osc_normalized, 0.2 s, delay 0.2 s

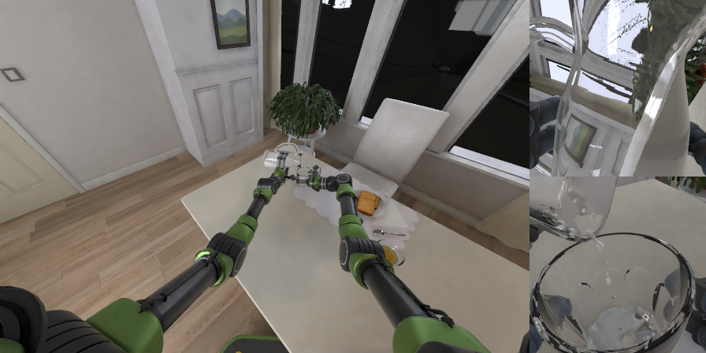R 854 -175 810, 82 36 -44, 41 -91 0, 71, tips 0 -45 145, 12 44 146, -12 43 146. L 888 -74 894, 91 -33 24, 16 -26 -95, 80, tips 0 52 145, 12 -45 147, -12 -47 146. Camera 121 3 1468, 74 4 -67, 5 -100 0

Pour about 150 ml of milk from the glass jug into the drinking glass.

[0.000, 0.000, 0.000, 0.000, 0.000, 0.000, 0.11, 0.000, 0.000, 0.000, 0.000, 0.000, 0.000, 0.000, 0.000, 0.000, -0.003, 0.002, 0.000, 0.011, 0.001, 0.000, -0.04, 0.000, 0.000, 0.000, 0.000, 0.000, 0.000, 0.000, 0.000, 0.000]
